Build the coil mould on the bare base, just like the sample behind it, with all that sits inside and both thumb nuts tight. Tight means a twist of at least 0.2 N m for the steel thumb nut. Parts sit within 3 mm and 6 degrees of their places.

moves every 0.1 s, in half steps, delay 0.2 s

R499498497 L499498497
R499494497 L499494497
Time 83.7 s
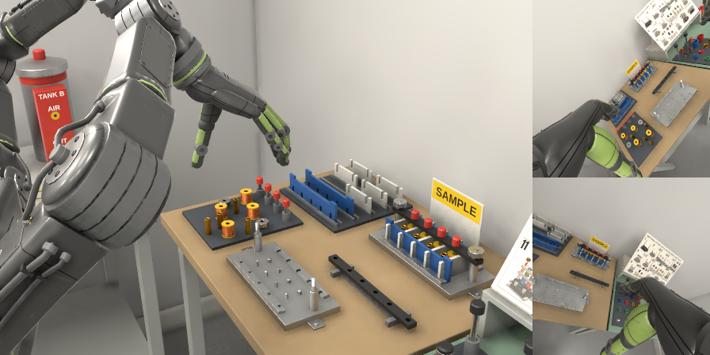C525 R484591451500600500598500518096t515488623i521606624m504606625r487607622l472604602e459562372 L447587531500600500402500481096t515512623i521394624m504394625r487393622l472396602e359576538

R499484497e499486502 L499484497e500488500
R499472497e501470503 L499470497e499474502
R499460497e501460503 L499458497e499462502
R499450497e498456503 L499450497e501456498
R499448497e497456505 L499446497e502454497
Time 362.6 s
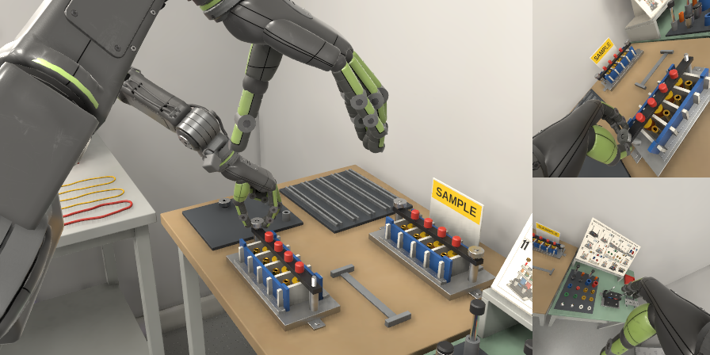C525 R503556381499600500599501510096t515488623i521606624m504606625r487607622l472604602e453546318 L486655520499600501400499494019t516471624i524438625m506436625r490457556l478458551e401585560

L502496501500562500500
L502496501501564498500
L502496501499564497500
Re500502500 L502496501498568499500t499485496m500506498e536492498
L503496499498574499500
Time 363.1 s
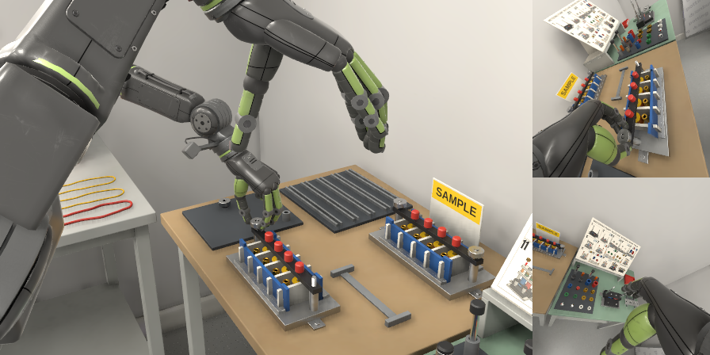C525 R503556381499600500599501510096t515488623i521606624m504606625r487607622l472604602e453546318 L486656521499600501412498547019t515471624i524438625m506436626r490457556l478458551e399585560

L503496499499580497500
L503496499499592497500t499486496
L503496499500602500500
L504496498500606500500
L504496498500608500500
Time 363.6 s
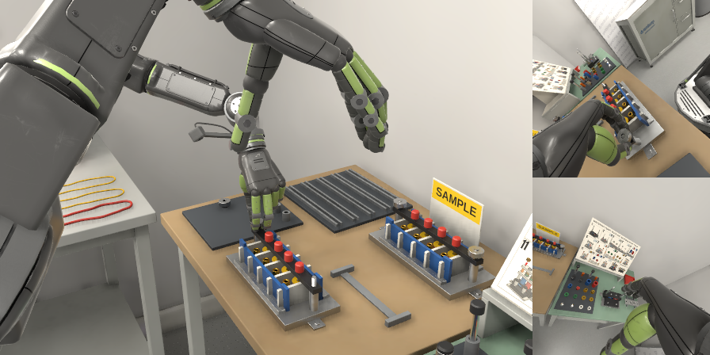C525 R503556381499600500599501510096t515488623i521606624m504606625r487607622l472604602e453546318 L486656521500600501472499596020t515471624i525437625m506436626r490457556l478458551e413584558

L502496497500608500500
L502496497501600498500e576500461
L502496497500564500500
hold
hold
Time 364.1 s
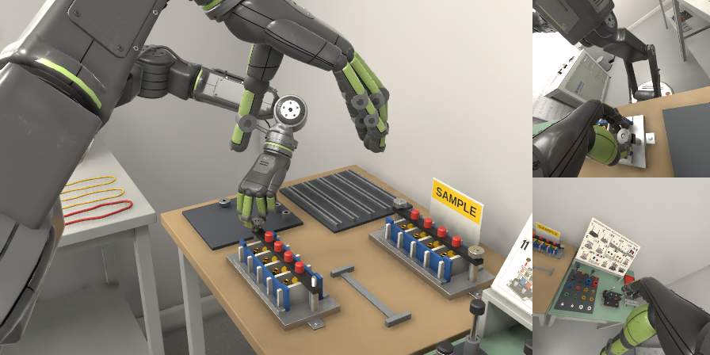C525 R503556381499600500599501510096t515488623i521606624m504606625r487607622l472604602e453546318 L486656521500600501565499576020t515471624i525437626m506436626r490457556l478458551e435586549

hold
Lt499493498i499503499m500503499
L502498497501502498500t501500500i500500501m500501500
Lt500502500i500498500m500498500
L500498496500492500500t500504500i500496500m500496500
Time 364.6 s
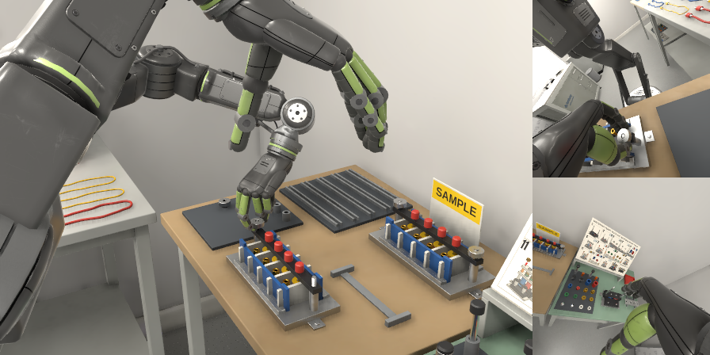C525 R503556381499600500599501510096t515488623i521606624m504606625r487607622l472604602e453546318 L486656521500600501571500570020t515471624i525437626m506436626r490457556l478458551e437586548

L499498497500454500500t499507500i500493499m500493499r500501502l500501501
L498496499500414500500i499494499m500495499r500500504l501502505
L497496501500396500500t499502500i499497500r500501504l501501504e422494537
L497496501498394499500r500503504l501502504
L497496501498394499500r500502504l501501504
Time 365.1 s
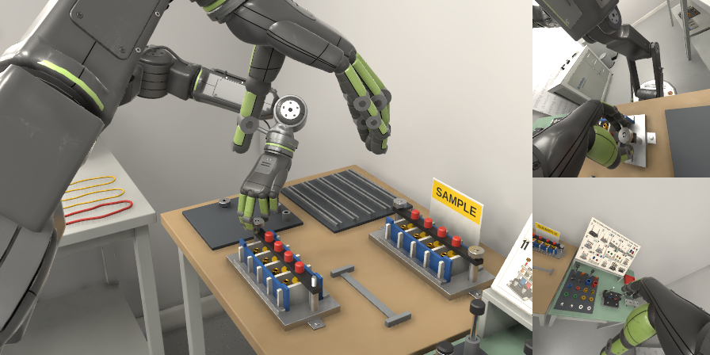C525 R504556381499600500599501510096t515488623i521606624m504606625r487607622l472604602e453546318 L487656521500600501545499589034t516478624i525430625m506429625r490458558l478460552e431586552

L498496499500394500500t500499500m500501500r500501505
L499496497500404500500l500499503
L498496499501414498500l500500501
L498498499501422498500l500500501
L498498496499430497500
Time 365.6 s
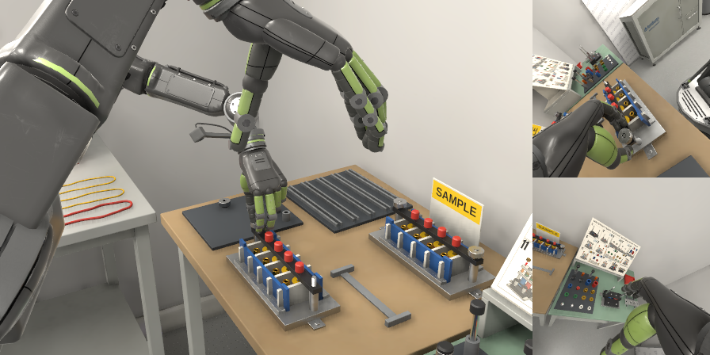C525 R503556381499600500599501510096t515488623i521606624m504606625r487607622l472604602e453546318 L486656521499600501452498587033t515477624i524429626m506429625r490460565l479461559e408585559

L498498496498436499500
L497498498500438500500
L498498499500438500500
L498498499500436500500
L498498499500436500500
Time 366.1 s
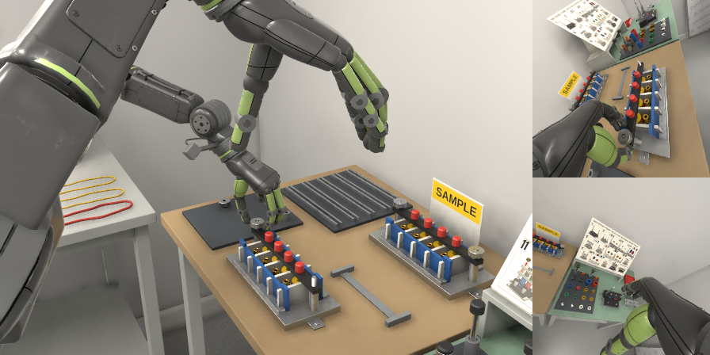C525 R503556381499600500599501510096t515488623i521606624m504606625r487607622l472604602e453546318 L486656521500600501408499539033t515477624i524429626m506429625r490460566l479461559e398585560

L500498500500430500500
L500496500501420498500
L499498497501412498500
L499498497500404500500e591508484
L500498500502396501500
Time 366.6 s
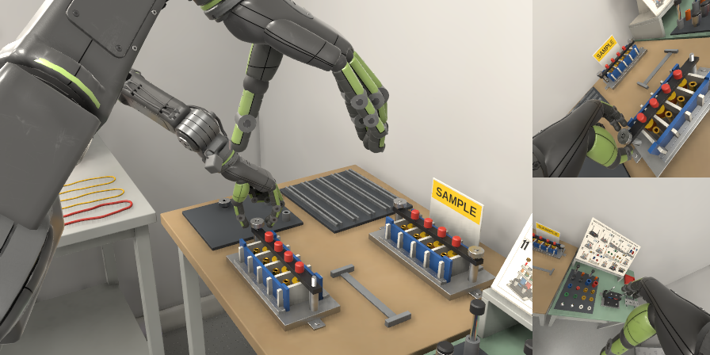C525 R503556381499600500599501510096t515488623i521606624m504606625r487607622l472604602e453546318 L486656521499600500401500483033t515477624i524429626m506429625r490460566l479461559e403586559

L500498500502394501500e610506467
L497500498501394503500
L497498498501392503500e592506459
L497498498501404503500
L498496499501442503500
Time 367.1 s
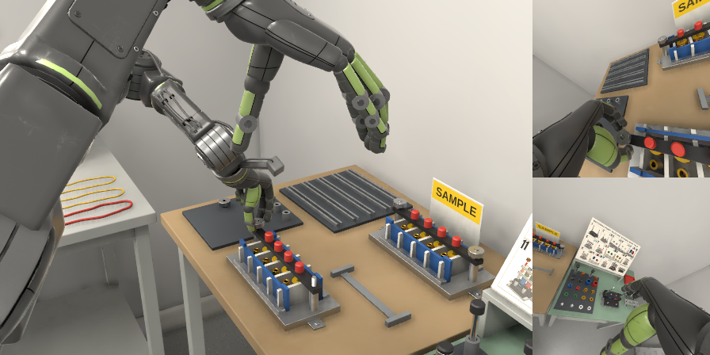C525 R504556381499600500599501510096t515488623i521606624m504606625r487607622l472604602e453546318 L487656521501600500466501406033t515477624i524429626m506429625r490460566l479461559e428588553

L497498498
hold
L497498498500500500500t500495500i500506500m500505500
L498498499
Lt500495500i500507500m500505500
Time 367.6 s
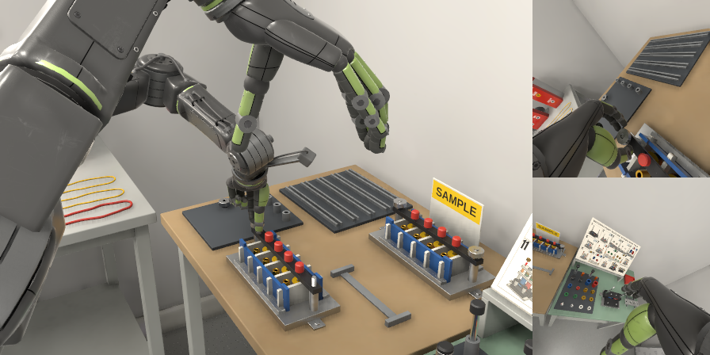C525 R503556381499600500599501510096t515488623i521606624m504606625r487607622l472604602e453546318 L486655521500600501511501401033t515477624i524429626m506429625r490460566l479461559e438590548

Lt500496500m500504500
Lt500497499i500503499m500501499
Lt501490497i499505498m500504498r500500498l500499498
Lt502484495i499508497m500507497r500500497l501500497
Lt502483494i499509497m500508497r500500497l501500497
L497498501500510500500t502483495r500500497l501499498
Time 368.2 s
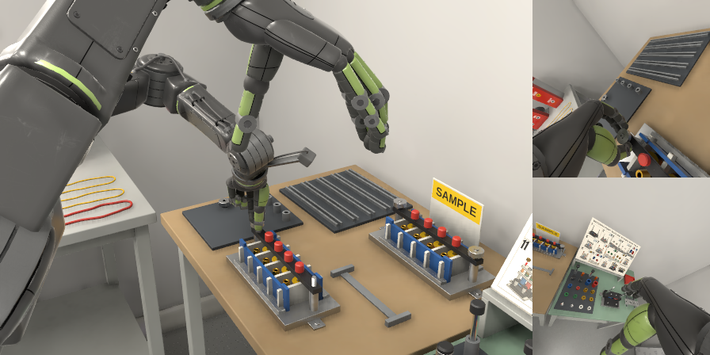C525 R503556381499600500599501510096t515488623i521606624m504606625r487607622l472604602e453546318 L486655521500600501511501401021t515472624i524436625m506435625r490460565l479461559e438590548

L499498502500550500500m499508497r500500497l501499498
L499498502500588500500t501483495r500500497l500500498
L497498501501602498500i498508498r500500497l500500498e425482537
L499496502499604497500
L499496502498606499500r500499497l500499498
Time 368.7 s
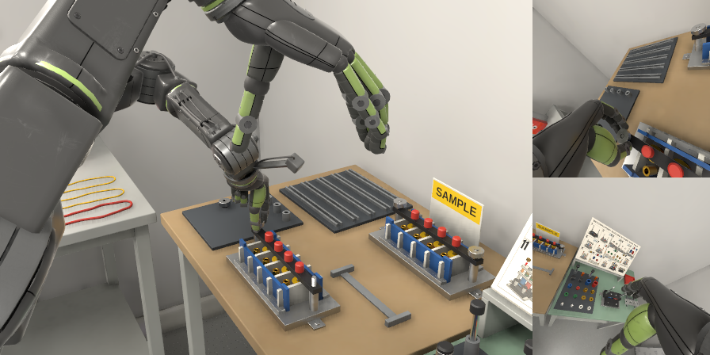C525 R503556381499600500599501510096t515488623i521606624m504606625r487607622l472604602e453546318 L486656521500600501475501403019t516471624i524438625m506436624r490460560l479460555e431589552

L499496502500606500500
L500496500501598498500
L500496500499588497500t500483495m501506498r499499499l500499499
L500496500498578499500
L500496500498570499500
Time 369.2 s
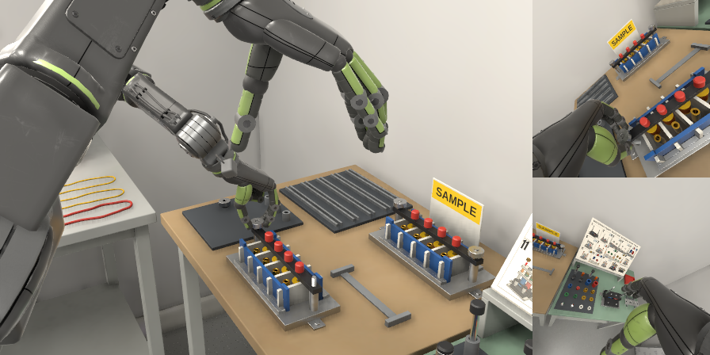C525 R503556381499600500599501510096t515488623i521606624m504606625r487607622l472604602e453546318 L486656520499600501406500466019t516471624i524438625m505437624r490459557l479459552e406586559

L500496500498564499500t499483495r500498499
L500494500498562499500
L500494500498562499500
L502494501498562499500
L503494499498562499500
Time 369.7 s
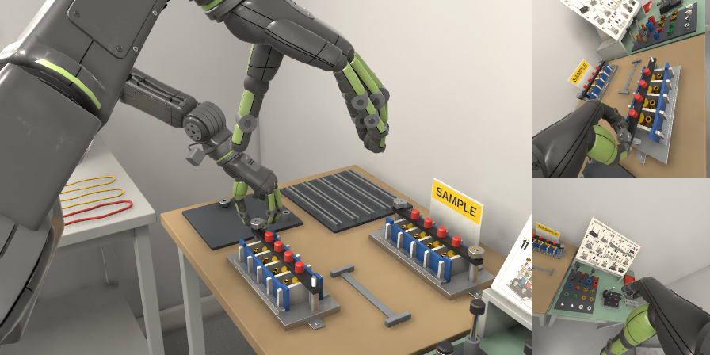C525 R503556381499600500599501510096t515488623i521606624m504606625r487607622l472604602e453546318 L486656521499600502405499532019t516471624i524437625m506436625r490457556l478458551e398585560

L503494499498568499500e538494499
L503494499498574499500
L503494499498580499500
L502494497498592499500e574502488
L502494497500602500500
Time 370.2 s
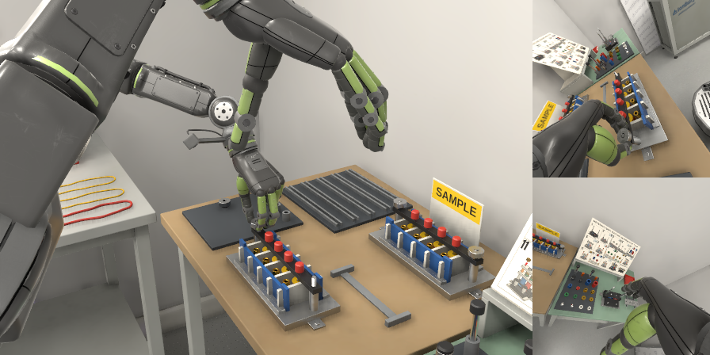C525 R503556381499600500599501510096t515488623i521606624m504606625r487607622l472604602e453545318 L486656521500600501437499578019t516471624i524437625m506436625r490457556l478458551e405585559

L502494497500606500500
L502494497500608500500e598500465
L502494497500608500500
L502494497500596500500
L500494496501558503500
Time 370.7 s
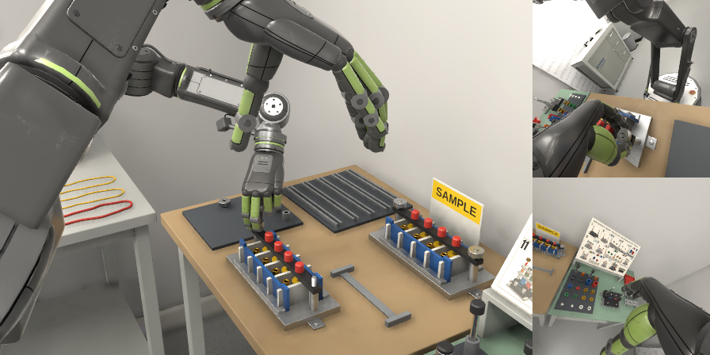C525 R503556381499600500599501510096t515488623i521606624m504606625r487607622l472604602e453546318 L486656521501600501534499594019t516470624i524437626m506436625r490457556l478458551e428586553

hold
L500494496500502500500t498484495i498510497m499508497
hold
Lt498489497i499507498m500506498
Lt500497499i500502499m501502499
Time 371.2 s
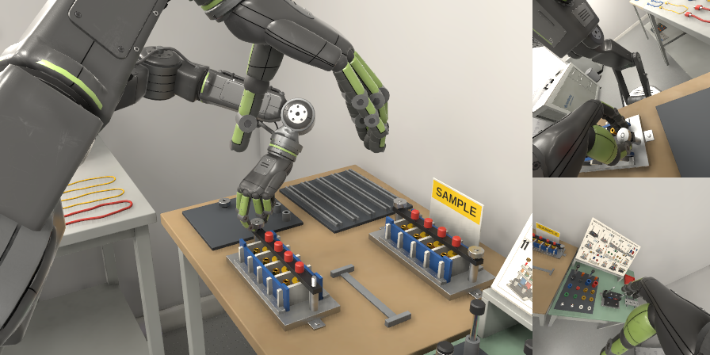C525 R503556381499600500599501510096t515488623i521606624m504606625r487607622l472604602e453546318 L486656521500600501572500570019t516470624i524436626m506436625r490457556l478458551e437586548

L500496496t501501500i500499500m501499500
L500496496t500503500i500497500m500497500
L500496496500490500500t500505500i499494500m500495500
L499496497500450500500t499506500i499493500m500494500r500501502l500502504e469496517
L496498500502412501500t499504500m500497500r500502506l500501503
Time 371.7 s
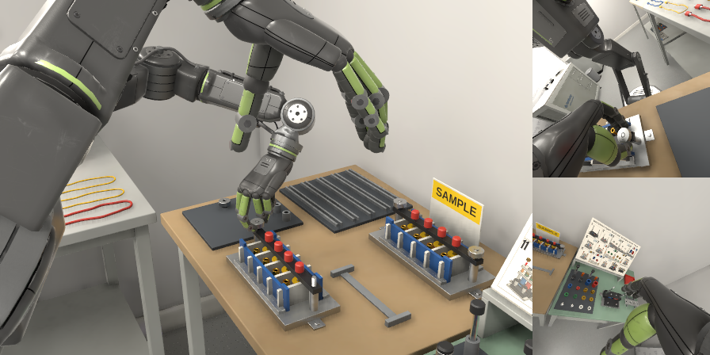C525 R503556381499600500599501510096t515488623i521606624m504606625r487607622l472604602e453546318 L486656521500600500572499570022t517471624i525435626m507434625r490457556l478458551e437586548

L495496501500396500500i500499500r500501504l501503504
L496498500500394500500r500501506l501501504
L497496501500392500500r500501505l501501504
L498496499498394499500r500502503
L499498497498406499500r500500502l500500502
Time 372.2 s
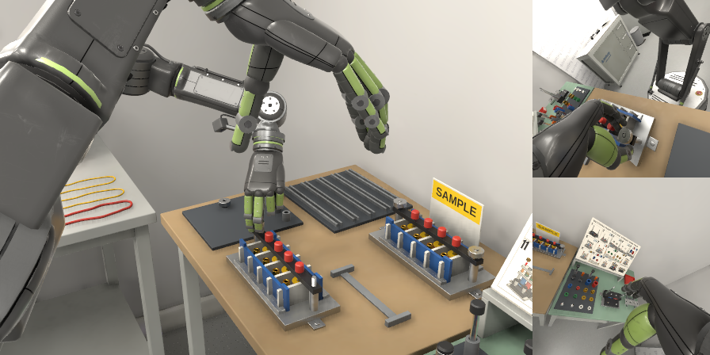C525 R503556381499600500599501510096t515488623i521606624m504606625r487607622l472604602e453545317 L486656521500600502515498599034t516477624i524428626m506429625r490458561l478461555e421586556

L498498496498416499500r500500501
L497498498498422499500
L497498498500430500500
L497498498500436500500
L498498499500438500500
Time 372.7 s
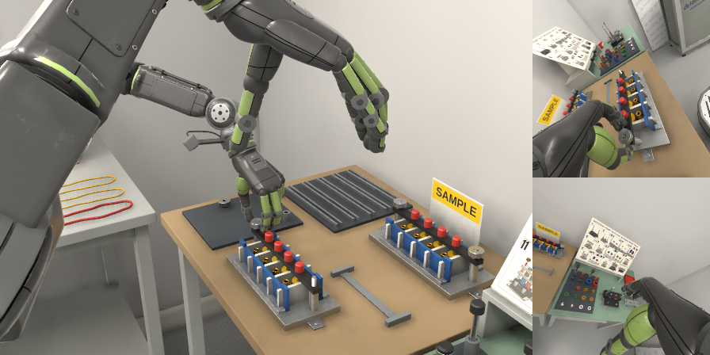C525 R503556381499600500599501510096t515488623i521606624m504606625r487607622l472604602e453545318 L486656521500600501432499573033t516477624i524429626m506429625r490460566l478461559e402585560

L498498499500438500500
L499498497500438500500
L499498497500436500500
L498498499500430500500
L500496500501420498500
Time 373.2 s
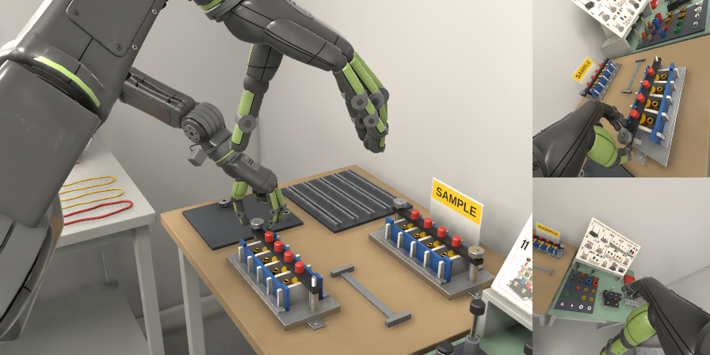C525 R503556381499600500599501510096t515488623i521606624m504606625r487607622l472604602e453545318 L486656521499600501401499515033t516477624i524429626m506429625r490460566l478461560e398585560

L500498500501412498500e570508492
L500500500500402500500
L500498500502394501500
L497498498501392503500e612510464
L497498498501392503500e606502458
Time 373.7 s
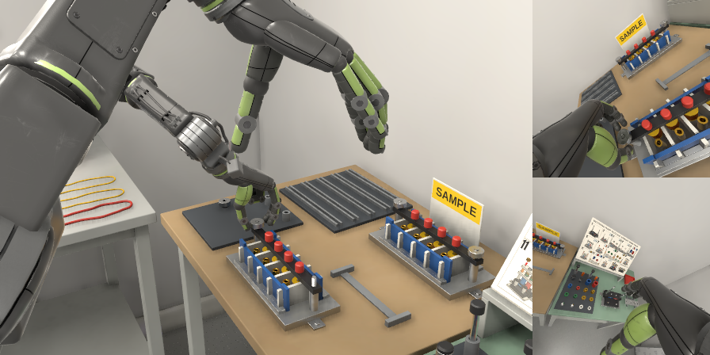C525 R503556381499600500599501510096t515488623i521606624m504606625r487607622l472604602e453546318 L486656521501600500419501441033t516477624i524429626m506429625r490460566l478461560e412587558

L498496499502394501500
L497498498501408503500
L495500497501446503500
L497498498
hold
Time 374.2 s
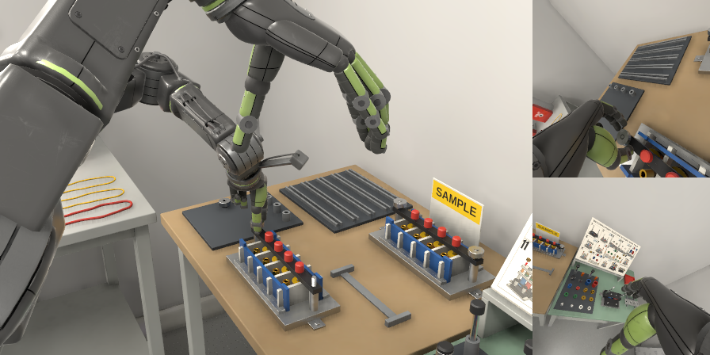C525 R504556381499600500599501510096t515488623i521606624m504606625r487607622l472604602e453546318 L487656521501600501503501400033t516477624i524429626m506429625r490460566l478461560e436590549

Lt499496500i500506499m500505500
hold
Lt500496500i500505500m500505500
Lt500497500i500504500m500505500
Lt500497500i500504500
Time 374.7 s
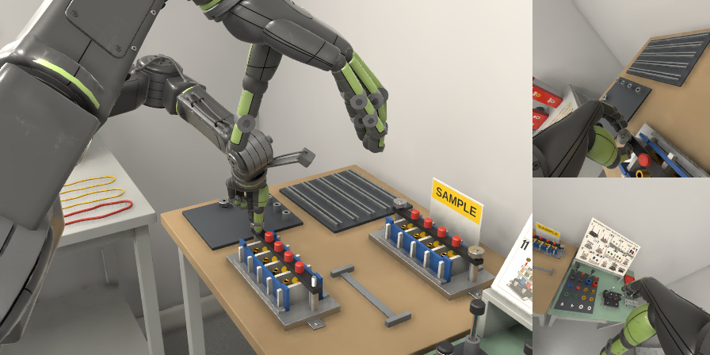C525 R503556381499600500599501510096t515488623i521606624m504606625r487607622l472604602e453546318 L486656521501600501511501401027t515475624i524433625m506433625r490460566l478461560e438590548

Li500501499m500501499
Lt501490498i499503499m500504498r500500498l501499498
Lt502483495i499507498m499507497r500500497
L498498499500512500500t502483495m499508497l501500497
L499498502500552500500t502482495i499509498m499509497r500500497l501500497
L499498502500590500500r500500497e440482534
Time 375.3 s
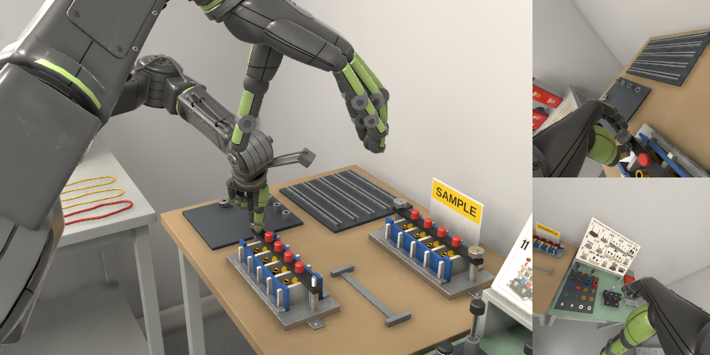C525 R503556381499600500599501510096t515488623i521606624m504606625r487607622l472604602e453546318 L486656521500600501511501401021t515472624i524436625m506436625r490460564l479460558e438590548

L497498501500604500500t501483495r500500497l500500498
L499498502500606500500m501508497r500500497l500500498
L499498502498606499500
L500498500498604499500t499483495r500499497l500499498
L500496500499596497500
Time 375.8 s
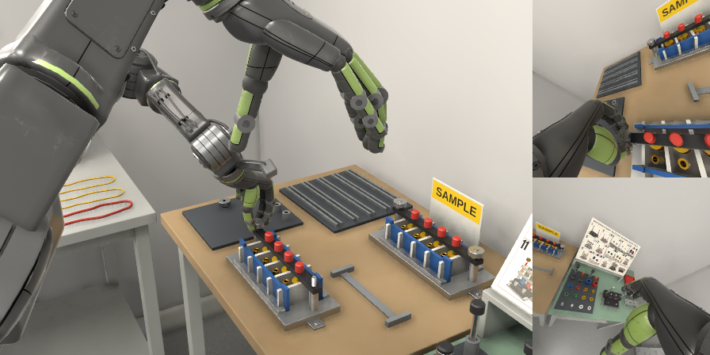C525 R503556381499600500599501510096t515488623i521606624m504606625r487607622l472604602e453546318 L486656521499600501438500421019t516471624i524437625m505437625r490460560l479461554e421587556

L500496500499588497500
L500496500498578499500r499499499l500499499
L500496500498568499500
L500496500498564499500
L500496500498562499500m500507497r500498499l500499499
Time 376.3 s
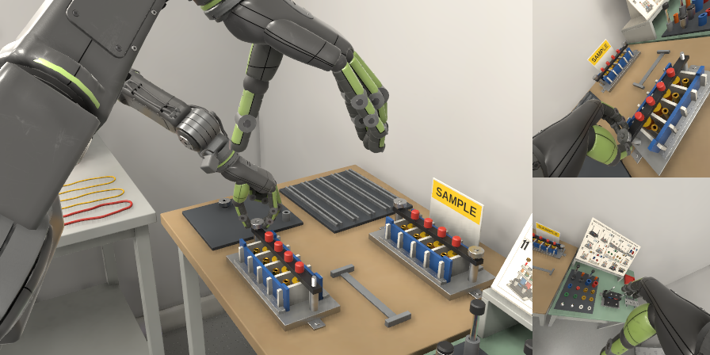C525 R503556381499600500599501510096t515488623i521606624m504606625r487607622l472604602e453546318 L486656521499600501400499498019t516471624i524437625m506437625r490459557l479459552e400585560

L500496500499562497500
L500494500499562497500
L501494498498564499500
Re498500499 L503496499499568502500e540494498
L503494499498574499500t498483494
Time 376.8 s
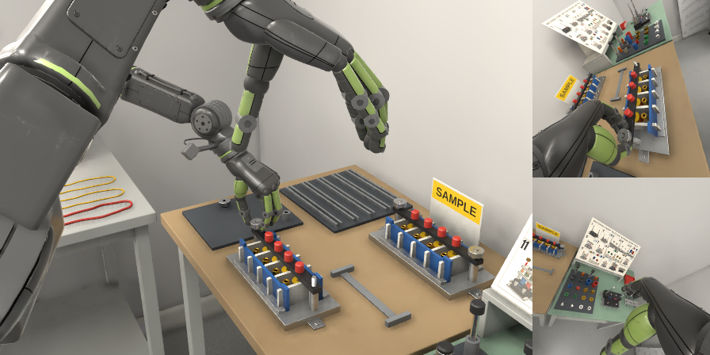C525 R503556381499600500599501510096t515488623i521606624m504606625r487607622l472604602e453546318 L486656521500600502416499554019t516471624i524437625m506437625r490457556l478458551e399585560

L501494498498582499500
L502494497500594500500
L502494497500602500500
L502494497499606502500e599502470
L502494497499606502500t497484495i498509497
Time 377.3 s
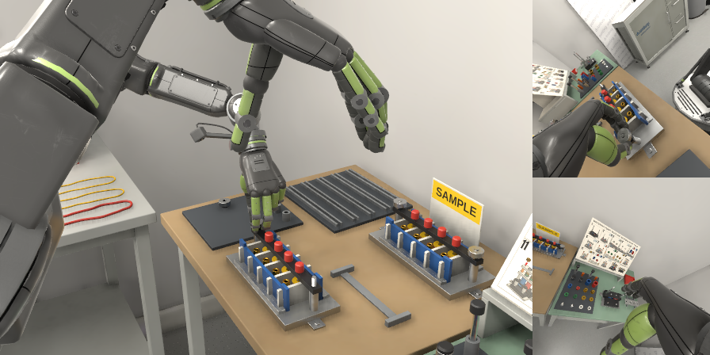C525 R503556381499600500599501510096t515488623i521606624m504606625r487607622l472604602e453546318 L486656521500600502476498597019t516471624i524437625m506437625r490457556l478458551e413585558

L500494496500608500500
L500494496500592500500e574496462
L500494496500554500500
hold
hold
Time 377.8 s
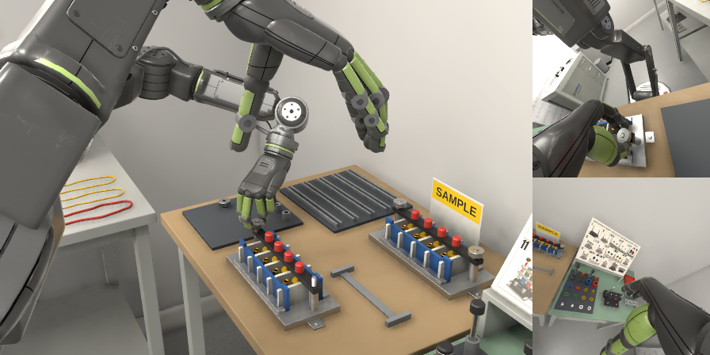C525 R503556381499600500599501510096t515488623i521606624m504606625r487607622l472604602e453546318 L486656521501600501566499575019t515470624i524437625m506436625r490457556l478458551e436586549

hold
Lt499490497i499506498m500506498
L500496496t500498500i500501500m500501500
Lt500502500i500498500m500499500
L500496496502492501500t500503500i500496500m500496500
L499496497502456501500t500505500i499494500m500494500r500501501l500500501
